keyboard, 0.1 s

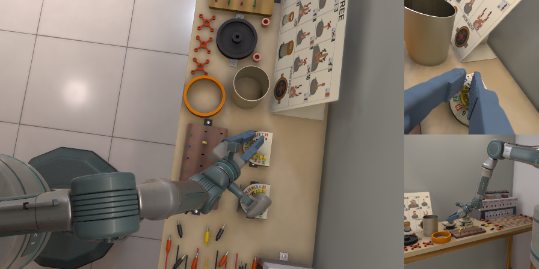R 167 1227 146, 62 53 59, 73 -11 -67, 11. Base. Camera 1301, 1 99 13, 100 -1 0

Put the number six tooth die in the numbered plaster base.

> f2 x2
